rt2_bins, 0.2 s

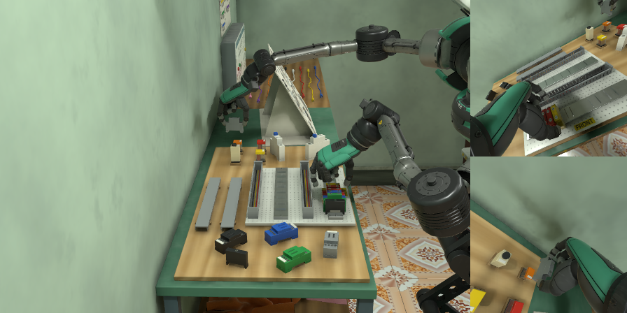R 692 -368 120, -2 -21 -98, 99 -11 1, 32, tips 15 14 124, 15 77 125, 7 45 63, -10 42 56, -22 41 51. L 420 -5 81, 0 -22 -98, -100 -2 0, 41, tips 15 -8 125, 15 -84 125, 6 -44 65, -10 -42 57, -22 -41 52. Base. Camera 529 1253 664, 9 -92 -38, -100 -8 -5

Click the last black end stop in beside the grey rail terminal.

0 103 159 129 128 128 131 210 128 128 128 128 128 128 128 128 128 128 128 128 128 128 128 142 146 139 131 128 122 135 128 127 128 128 127 128 128 128 130 128 129 129 129 130 131 128 128 128
